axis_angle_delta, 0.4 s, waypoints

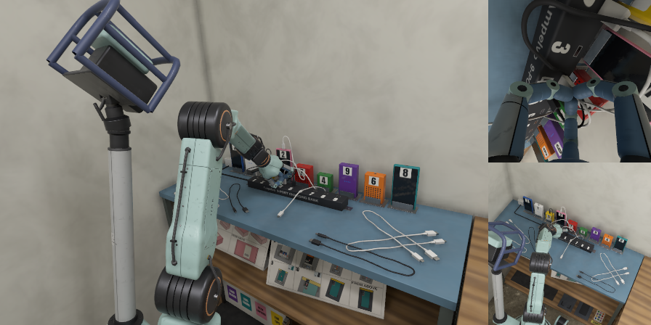R 569 135 56, 67 -9 -74, 74 -3 67, 2, tips 0 -4 129, 9 8 131, -8 7 131. Base. Camera -293 -459 527, 69 64 -34, 65 -75 -11

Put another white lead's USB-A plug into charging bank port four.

position: 0.3 0.1 -0.1; rotation: -0.34 0.94 0.01 0.9; gripper: 0.0; thumb: 0.0 0.5 -0.4; index: -1.4 -1.1 -1.0; middle: 1.4 -1.1 -1.0
base: 0.0 0.0 0.0
